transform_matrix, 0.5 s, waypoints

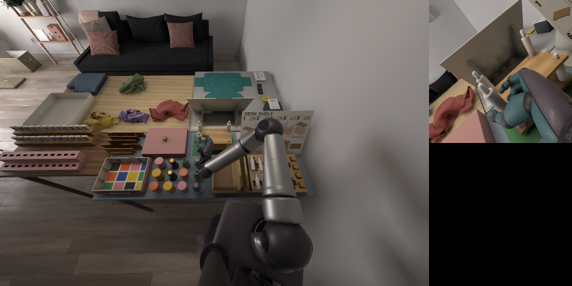R 424 448 146, 43 84 -33, 89 -46 0, 23, tips 15 21 124, 15 74 126, 7 43 74, -10 40 66, -21 39 59. Camera 7 182 868, 49 20 -85, 38 -92 0
matrix: 0.147 0.890 0.431 0.424 0.292 -0.455 0.841 0.448 0.945 0.002 -0.326 0.146; gripper: 0.023; thumb: 0.015 0.021 0.124; index: 0.015 0.074 0.126; middle: 0.007 0.043 0.074; ring: -0.010 0.040 0.066; little: -0.021 0.039 0.059

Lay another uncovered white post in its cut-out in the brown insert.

matrix: 0.147 0.891 0.430 0.425 0.292 -0.455 0.841 0.450 0.945 0.002 -0.327 0.146; gripper: 0.014; thumb: 0.016 0.026 0.124; index: 0.015 0.067 0.125; ring: -0.010 0.040 0.065
